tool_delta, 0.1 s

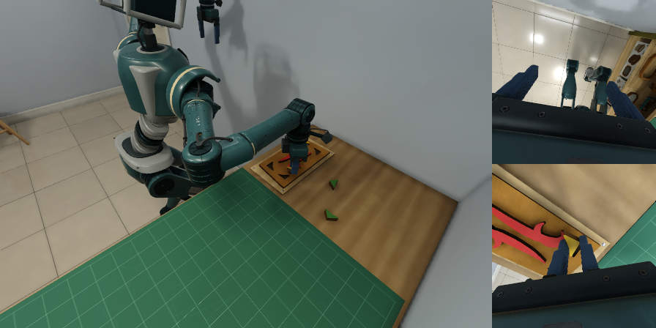R 179 516 518, 9 100 -5, -1 -5 -100, 19. L -167 308 1190, 0 100 0, 68 0 -73, 110. Base. Camera 578, 2 70 72, 100 -4 0

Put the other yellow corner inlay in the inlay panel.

R478501508500500511498 L500500500 B500500500
